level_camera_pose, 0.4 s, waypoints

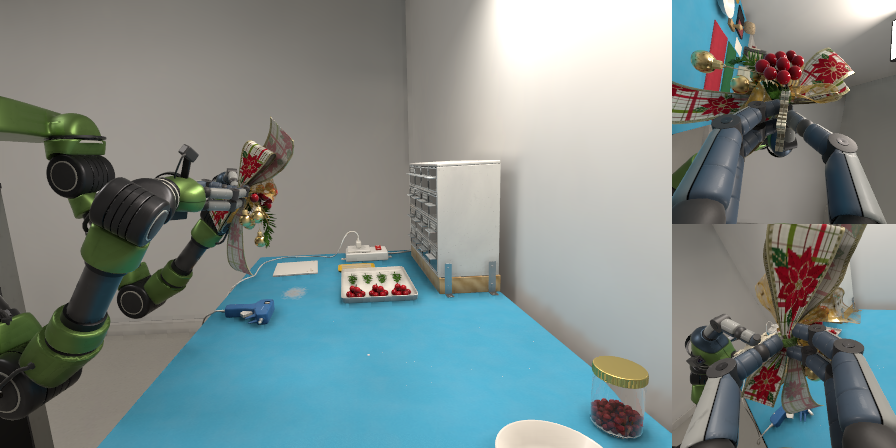R -197 47 714, 62 8 78, 73 31 -61, 3, tips 0 -9 142, 12 16 147, -12 7 144. L -215 51 764, 43 -2 -90, 9 -99 6, 1, tips 0 8 144, 12 -9 146, -12 -9 146. Camera 364, -1 17 99, 100 6 0
R451512428562508578573531439003t500500500i500500500m500500500 L446513441543498410509401506001t500500500i500500500m500500500

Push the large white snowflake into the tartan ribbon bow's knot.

R451512429562508578573531439000t500518491i500480491m500488495 L446513441543498410509401507000t500470480i500525486m500526486
